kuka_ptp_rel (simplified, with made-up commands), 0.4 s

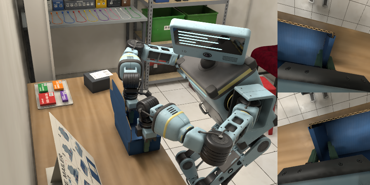R joints 137 17 -97 92 -78 86 -105, 513 -30 34, 0 0 -100, 0 100 0, 27. L joints 126 40 -84 105 93 -97 64, 511 182 26, 0 1 -100, 1 100 1, 9. Torso joints 300. Base. Camera 915 1154 917, -30 -81 -51, -94 33 3

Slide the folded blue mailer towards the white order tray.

R: PTP_REL {A1 0.49, A2 0.38, A3 0.49, A4 0.01, A5 0.50, A6 0.70, A7 -0.28}
R: GRIP(6.9)
L: GRIP(4.3)
